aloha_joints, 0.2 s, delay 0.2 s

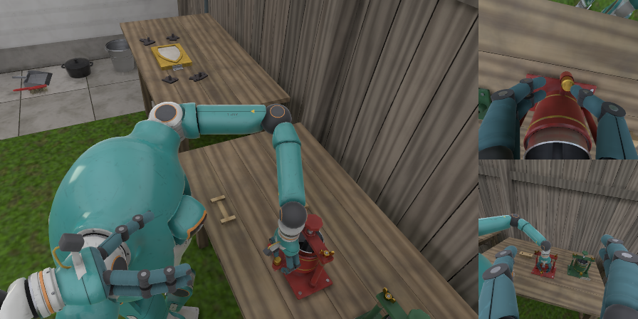R joints 25 76 89 144 -54 83 -63, 185 -252 1336, 77 63 -10, 64 -74 21, 126, tips 0 -75 146, 12 74 147, -12 74 147. L joints 102 36 -94 97 -87 69 -150, 432 15 869, 1 -1 -100, -63 78 -1, 38, tips 0 28 146, 12 -27 147, -12 -27 147. Torso joints 470. Base. Camera 321 -510 1794, -6 72 -70, 99 13 5
[1.785, 0.629, -1.640, 1.701, -1.524, 1.203, -2.611, 0.30, 0.000, 0.028, 0.146, 0.012, -0.027, 0.147, -0.012, -0.027, 0.147, 0.444, 1.320, 1.559, 2.508, -0.950, 1.449, -1.099, 1.00, 0.000, -0.075, 0.146, 0.012, 0.074, 0.147, -0.012, 0.074, 0.147, 0.470, 0.000, 0.000, 0.000]

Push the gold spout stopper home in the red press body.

[1.761, 0.582, -1.648, 1.631, -1.536, 1.191, -2.635, 0.32, 0.000, 0.029, 0.146, 0.012, -0.028, 0.147, -0.012, -0.028, 0.146, 0.443, 1.318, 1.555, 2.508, -0.954, 1.447, -1.101, 1.00, 0.000, -0.075, 0.146, 0.012, 0.074, 0.147, -0.012, 0.074, 0.147, 0.470, 0.000, 0.000, 0.000]
